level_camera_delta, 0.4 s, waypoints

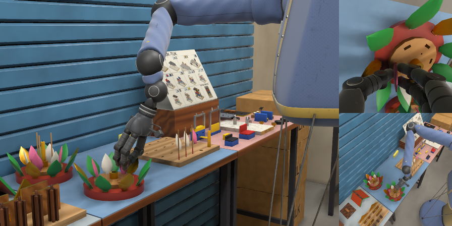R -154 445 1453, -41 91 -5, -49 -27 -83, 3, tips 0 -14 177, 15 12 178, -15 12 178. Base. Camera 503, 0 19 98, 100 1 0

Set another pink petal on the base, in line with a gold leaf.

R500501500500500500514t500491500i500508500m500508500 B500500500
